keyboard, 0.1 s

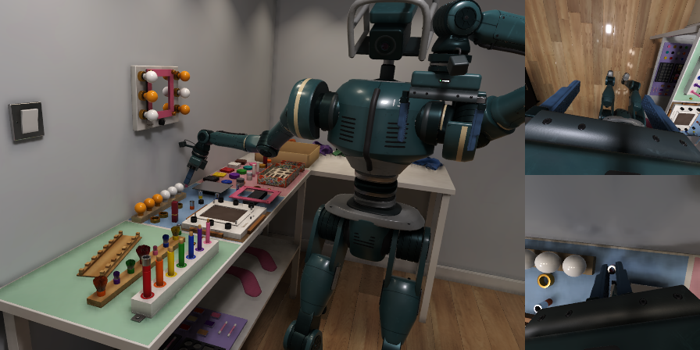R -296 498 1597, -39 92 -1, 0 1 100, 13. L 329 119 716, 0 100 0, -88 0 48, 110. Base. Camera 556, 1 27 96, 100 -5 0

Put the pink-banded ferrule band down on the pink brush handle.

R> d2 r15 s2 j4 x13
